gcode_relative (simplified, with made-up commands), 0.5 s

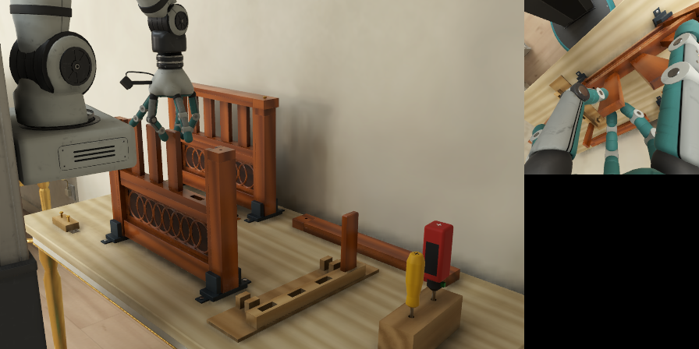R 339 120 334, -2 -1 -100, 99 16 -2, 28, tips 0 -22 147, 112 -36 130, 13 18 146, -13 18 146, -112 -36 130. Base. Camera -218 -1112 650, 52 80 -30, 84 -55 -1

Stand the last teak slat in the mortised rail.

G91 G1 X25.4 Y-27.4 Z32.4 A0.0 B0.0 C-5.0 S28.3
M100 (index) 1.0 -0.6 -1.2
